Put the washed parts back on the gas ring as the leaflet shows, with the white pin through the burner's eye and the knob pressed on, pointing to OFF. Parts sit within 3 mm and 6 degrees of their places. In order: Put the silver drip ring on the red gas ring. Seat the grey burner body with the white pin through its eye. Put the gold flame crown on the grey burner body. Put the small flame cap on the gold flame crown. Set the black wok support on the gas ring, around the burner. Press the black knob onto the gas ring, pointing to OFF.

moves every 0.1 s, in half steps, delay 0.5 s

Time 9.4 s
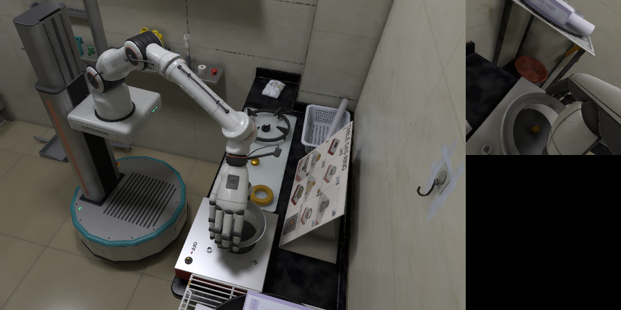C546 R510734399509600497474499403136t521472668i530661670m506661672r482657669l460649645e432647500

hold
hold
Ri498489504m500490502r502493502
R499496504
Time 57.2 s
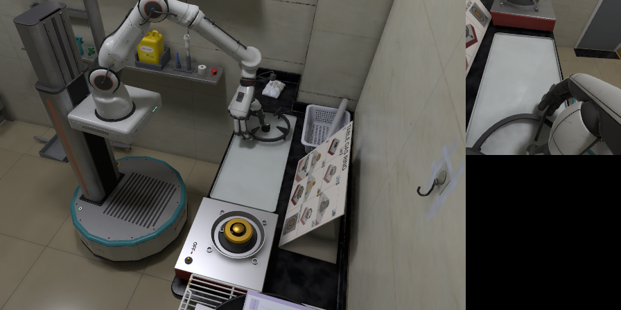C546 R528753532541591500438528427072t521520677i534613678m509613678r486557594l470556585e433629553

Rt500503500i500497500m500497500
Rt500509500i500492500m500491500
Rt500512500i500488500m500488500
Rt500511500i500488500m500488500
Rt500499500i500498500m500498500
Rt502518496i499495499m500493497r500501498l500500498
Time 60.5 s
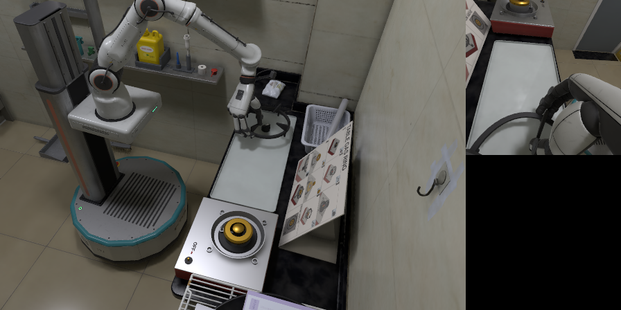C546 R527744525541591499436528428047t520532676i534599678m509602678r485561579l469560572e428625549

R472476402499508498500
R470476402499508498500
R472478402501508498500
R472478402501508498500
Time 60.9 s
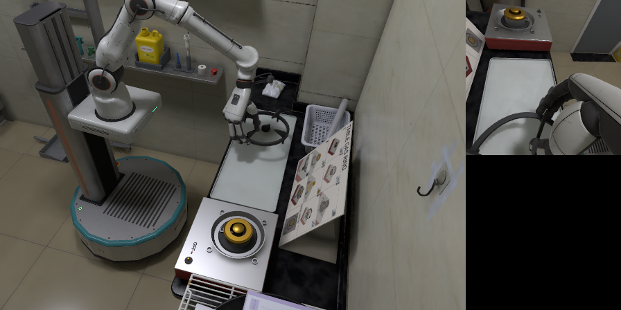C546 R521739506540591498433528431047t520532676i534599678m509602678r485561579l469560572e423622542

R472478402499508498500
R472478400499508498500
R472478402499506498500
R472478402499506498500
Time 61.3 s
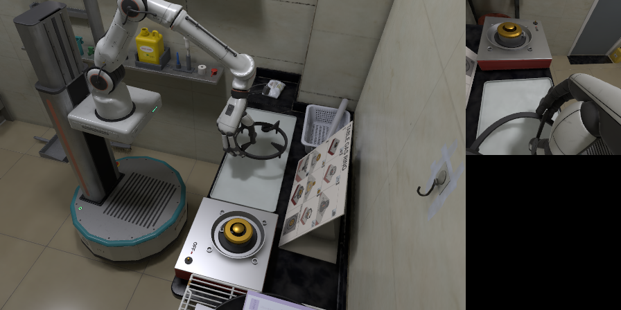C546 R515735484540591496430528435047t520532676i534599678m509602678r485561579l469560572e421621535

R471478404499508498500
R471478404499508498500
R473476404501508498500
R473478404501508496500
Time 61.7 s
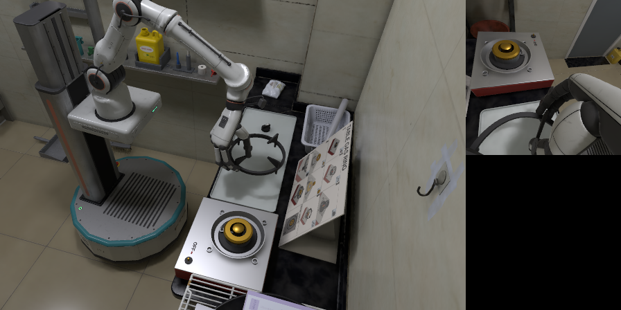C546 R510731461539592494426527438047t520532676i534599678m509602678r485561579l469560572e420623528

R473478404499508496500t508545485
R473478404499508498500
R472476402499506498500
R473478404499506496500
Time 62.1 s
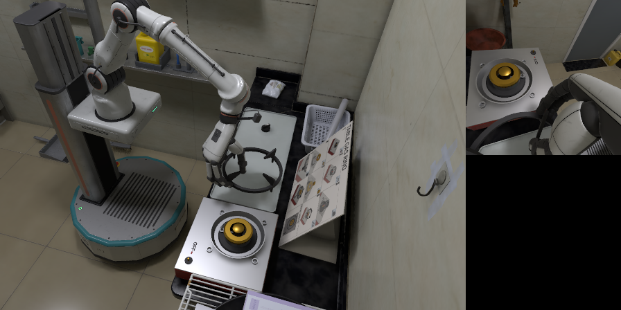C546 R503727437538592492423527443047t520532676i534599678m509602678r485561579l469560572e420626520

R473480406499508496500
R475488412499508496500
R477500419499506496500
R481512437499504496500
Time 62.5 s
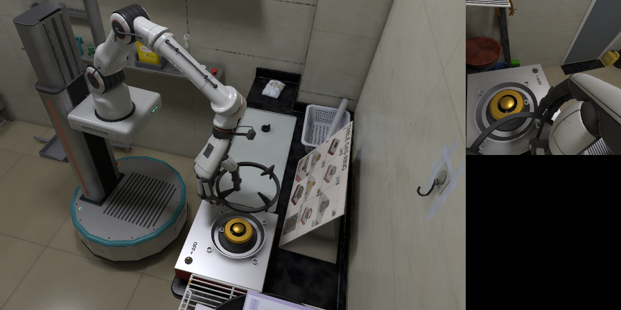C546 R498723415538592490420527447047t522532677i534600678m509602678r485561579l469560572e422631510

R487528458
R492534479499502496500
R497532495
R499518504
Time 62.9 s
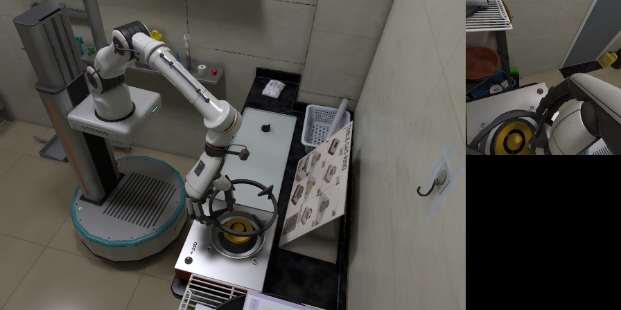C546 R493721397537592488417527451047t523532677i534600678m509602678r485561579l469560572e424641499

Rt504545485i497478494
hold
hold
R499496502
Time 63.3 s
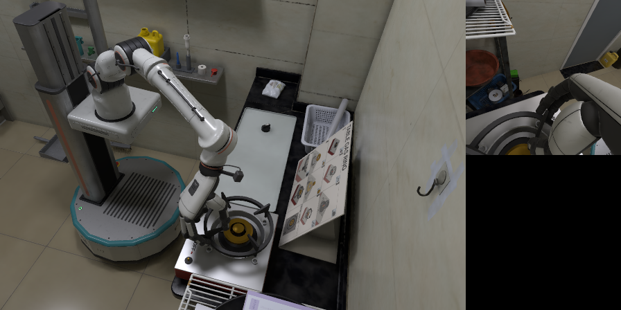C546 R490730388537592487416527452047t523532677i534600678m509602678r485561579l469560572e425646494

hold
hold
R499494504503500495500
hold
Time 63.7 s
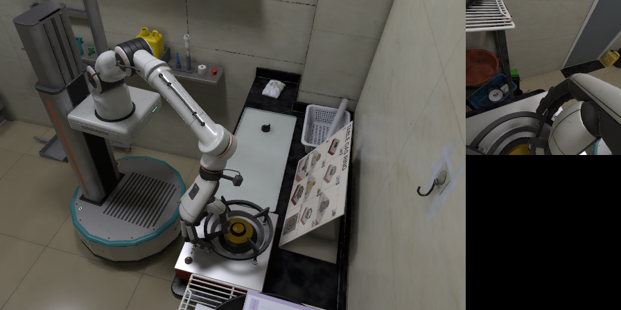C546 R490731388537592486416527452047t521532677i534599678m509602678r485561579l469560572e425646494

hold
R499504504
R499516504504500499500
R499522502
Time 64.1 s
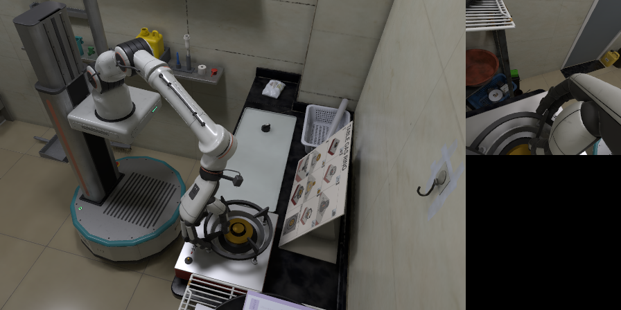C546 R491731388538592486417527452047t521532677i534599678m509602678r485561579l469560572e425646494

R499516502
R499504502
hold
hold
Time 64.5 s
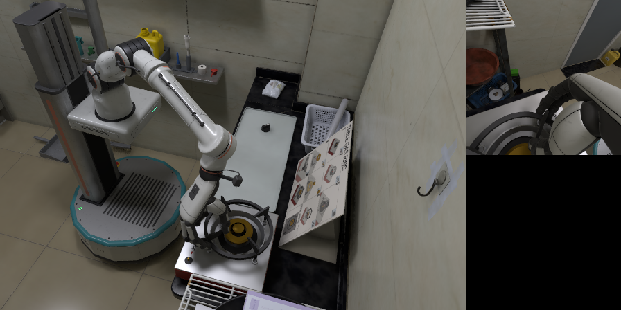C546 R491733389538592487417527452047t521532677i534599678m509602678r485561579l469560572e425647494

R499502502500500500500t503524494i499489497m499488496
Rt499500500i500499500m500499500
Rt500499500i500501500m500501500
Rt500499500i500502500m500501500
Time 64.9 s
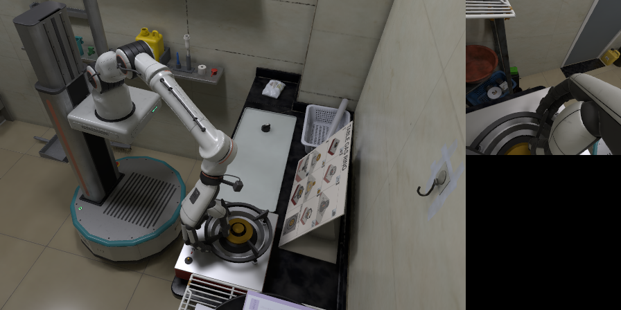C546 R491736388537592488417527452047t521532677i534599678m509602678r485561579l469560572e426648493

Rt500499500i500502500m500501500
Rt500498500i500503500m500502500
Rt500491500i500508500m500508500r500498505l501497503
Rt500489499i500509500m500510499l500498504
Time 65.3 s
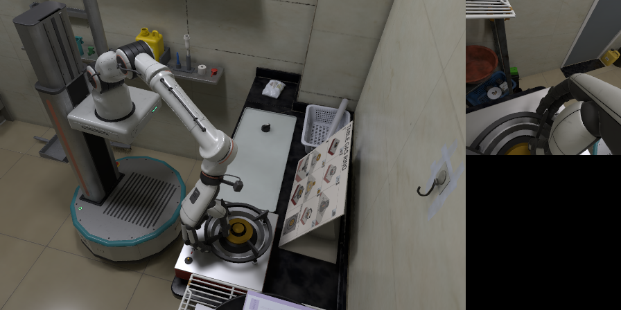C546 R491736388537592487417527452051t521529677i534600678m509603678r485561579l469560572e426648493

Ri500506500m500506499r500498510l501497508
Rt500498500m500499500r500498507l501500505
R499488502t500503500r500500505l501500503
R499474502r500500503l501500502
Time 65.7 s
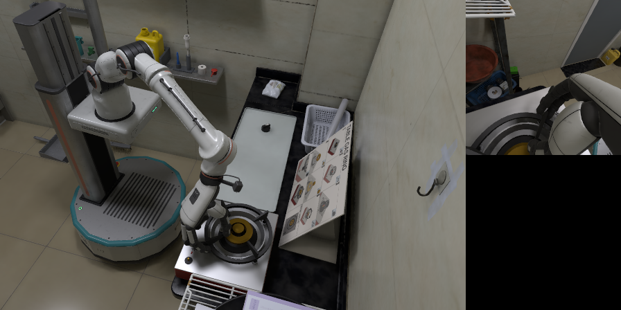C546 R491736388538592488417528452058t522527677i534605678m509607678r485560580l469559573e426648493

R499458502t500502500r500500503l500500502
R499448502l500500502
R499446502r500499502l500500502
R499456502
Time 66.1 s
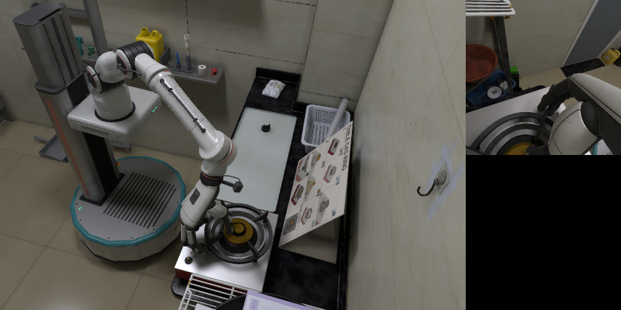C546 R491736389537592488417528452070t521520676i534611678m509611678r486558590l469557580e426648493

R498472501
Rl501499501
hold
hold
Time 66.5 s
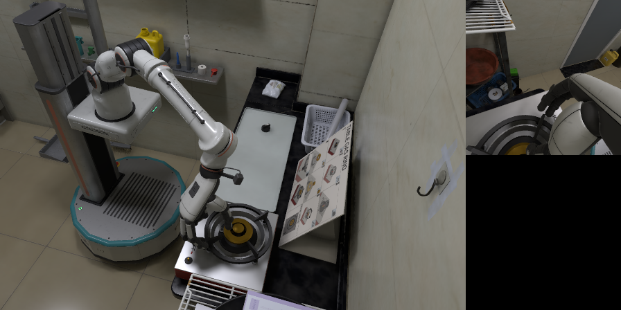C546 R491726389538592488417528452067t522522676i534611678m509611678r486557593l469556583e425646494

hold
Rt500500501i500502501m500499499
Rt499492502i497511502m499485493
Rt500478502i493524502m498463471
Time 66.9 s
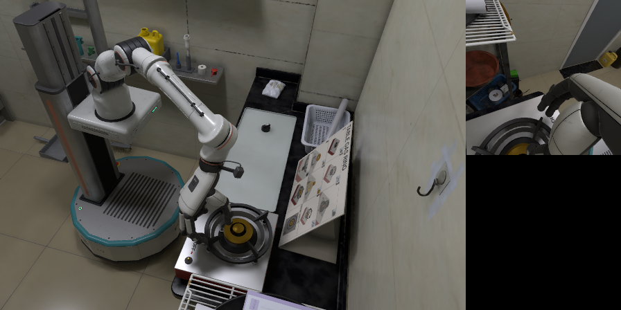C546 R491723389537592488417527452067t522522676i534611678m509611678r486557594l470556584e424645494

Rt500469499i490527499m499456444
Rt500472497i491524496m501472446
Rt500484497m502489466
Rm501499485
Rm500499492
Rm500500494
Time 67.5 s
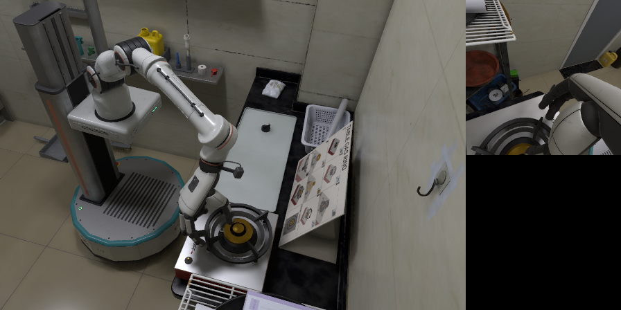C546 R491723389537592488417528452078t521506679i529630681m507581657r486557594l470555584e424645494

R503498512t500505501i499496501
R507500527t500511501i499490501m500500499
R513500550498500501500t500512501i500488501
R518500570497502503500t500513500i500487500
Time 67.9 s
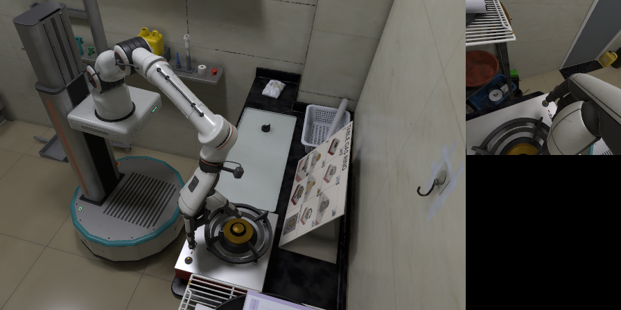C546 R491723389537592488417528452099t521485675i522648676m509562610r486557594l470555584e424645494

R523502587t500512500i500487500
R527506596498502501500t500512500i500487500
R528506600498502501500t500513500i500487500
R528506600499502502500t500512500i500487500
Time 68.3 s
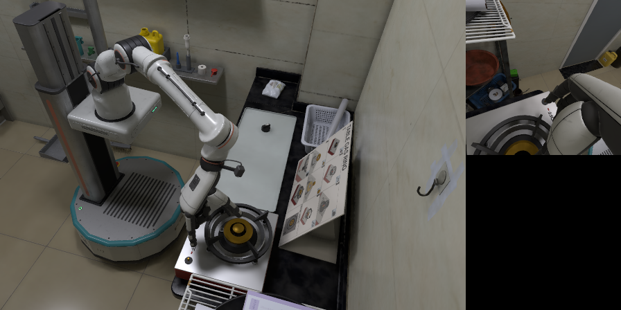C546 R492723392537592488417528452086t521493677i521639678m509562605r486557594l470555584e424642498

R528506600499502502500t500510500i500487500
R526506599499502502500t500510500i500488500
R526506601499502502500t500510500i500495500
R531506602499502502500t500509500i501500500
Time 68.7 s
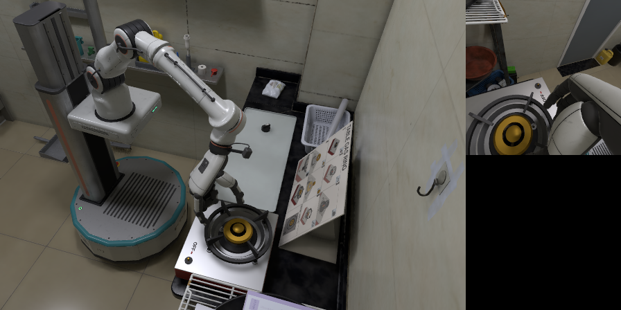C546 R497724411537592485416526453063t521508677i521623678m509562605r486557594l470555584e424634509

R528506600499502502500t500510498i501488498m500500498r500501499l501500499
R528506598499502502500t500499500i500497500m500500501r500501500l500500501
R528506598t500500501i499497500m500500501l500500501
R528508600498502501500t501517497i501486497m500500498r500500498l500500499
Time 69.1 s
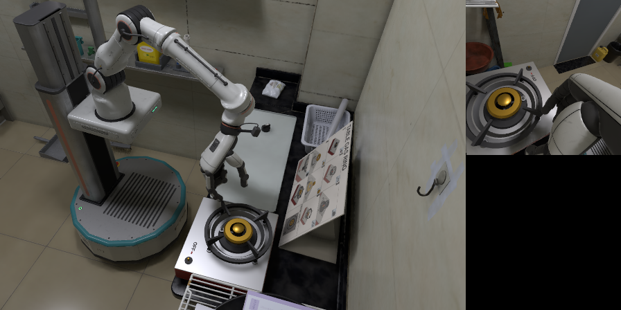C546 R503726433535592481414523454041t521522677i521608678m509562605r486557594l470555584e425629519

R528506598498502501500t500502500i499500500m500501500r500499500l501500500
R528506598499500502500m500500501
R527506594499500502500m500500502
R528508598501502502500
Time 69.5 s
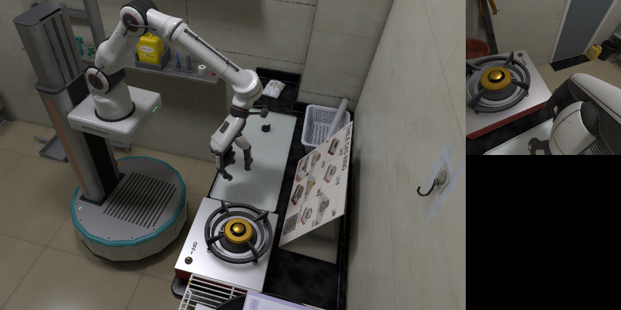C546 R511728458533592478413520455033t521528677i522603678m509562606r486558593l469555585e427627528

R528508600500502500500
R527506596498502501500t500499500
R528506598
R530506598499500502500
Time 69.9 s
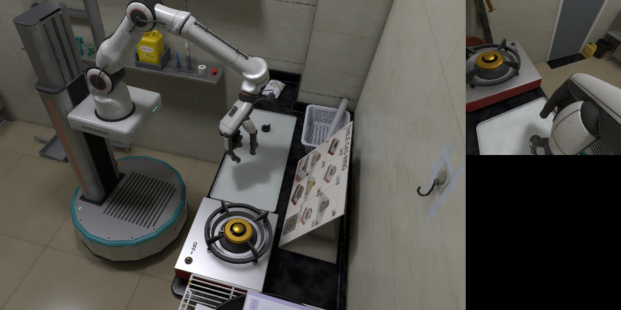C546 R516729476531592476412518455028t521532676i521602678m509562606r486557593l470555584e431628536

R529506596
R527508596498502501500
R527506596498502501500
R529506594498500501500
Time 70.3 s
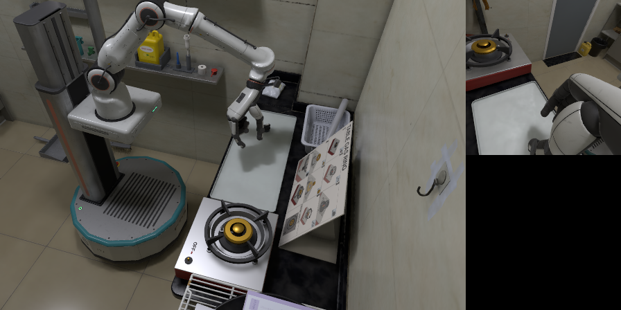C546 R523731498530592473411516457031t521530676i521603678m509562606r486557593l470555585e436631544

R527508596498502501500
R526510592
R525516588500500500500
R523522579498500501500
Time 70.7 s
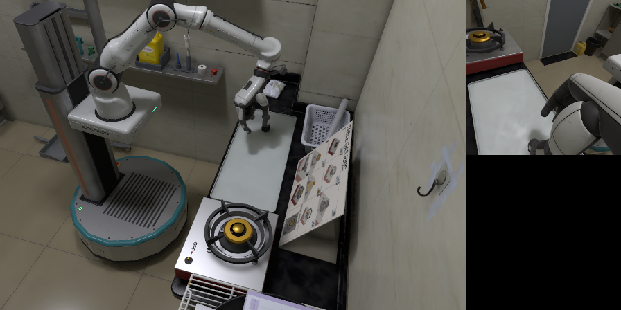C546 R529733520528591470410513457031t521530676i521603678m509562606r486557593l470555585e443638553

R519532565
R514542544500500500500
R509544525
R504540509
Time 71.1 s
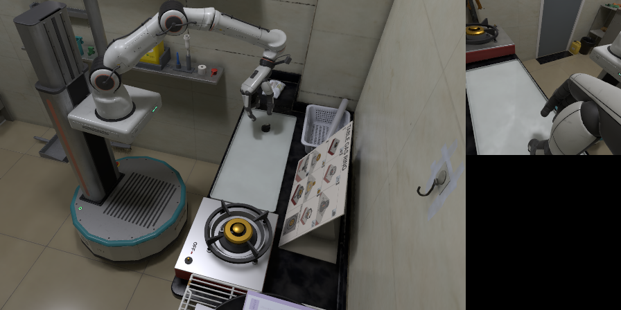C546 R535735541526591468410512459031t521530676i521603678m509562606r486557593l470555585e449648563

R500526500
R497510497
hold
hold
